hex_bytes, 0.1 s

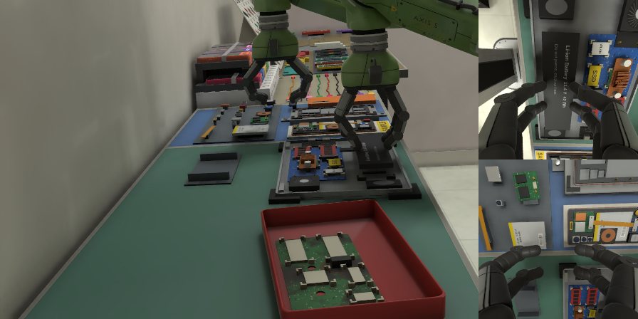R 61 249 1208, 0 100 0, 99 0 -12, 45, tips 19 -31 131, 18 30 131, -18 30 130, -18 -30 130. L 200 277 977, 0 100 0, -99 0 12, 34, tips 18 25 146, 18 -26 146, -18 -26 146, -18 27 146. Base. Camera 324, -2 29 96, 100 8 0

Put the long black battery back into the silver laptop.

800800800800800800A3F8008008008008008008008008008008008008007FD8227F47FC800D7B800800800800800800800800800800800800800800800
